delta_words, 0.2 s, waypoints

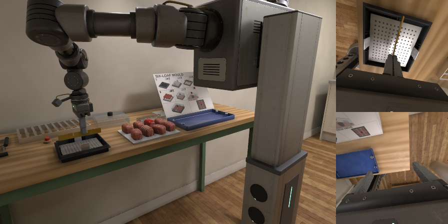R 424 73 1371, 0 100 0, 80 0 60, 110. L -353 279 791, 0 100 0, -55 0 83, 1. Base. Camera 1237, 0 25 97, 100 2 0

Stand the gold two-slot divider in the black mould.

R away 1 L left 1 down 13 near 6 tipaway 0 close 1 B500500500
